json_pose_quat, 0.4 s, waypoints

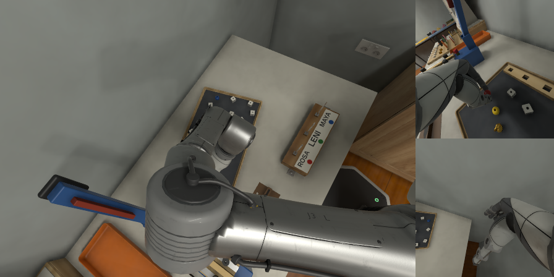R 623 -40 461, 0 0 -100, 100 0 0, 104, tips 9 -10 133, 25 112 135, 7 113 135, -11 113 131. L 519 418 48, 19 3 -98, 16 -99 0, 4, tips 16 -36 134, 17 -64 136, 7 -48 69, -11 -45 62. Camera 331 442 778, 34 -12 -93, -63 -77 -13
{"right": {"position": [0.623, -0.040, 0.461], "rotation": [0.000, 0.707, 0.707, -0.001], "gripper": 0.104, "thumb": [0.009, -0.010, 0.133], "index": [0.025, 0.112, 0.135], "middle": [0.007, 0.113, 0.135], "ring": [-0.011, 0.113, 0.131]}, "left": {"position": [0.519, 0.418, 0.048], "rotation": [0.008, -0.992, -0.080, -0.095], "gripper": 0.004, "thumb": [0.016, -0.036, 0.134], "index": [0.017, -0.064, 0.136], "middle": [0.007, -0.048, 0.069], "ring": [-0.011, -0.045, 0.062]}}

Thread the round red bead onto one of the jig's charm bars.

{"right": {"position": [0.624, -0.040, 0.461]}, "left": {"position": [0.528, 0.423, 0.053], "rotation": [-0.003, -0.996, -0.078, 0.046], "gripper": 0.000, "thumb": [0.019, -0.044, 0.132], "index": [0.018, -0.056, 0.134], "middle": [0.007, -0.048, 0.070]}}
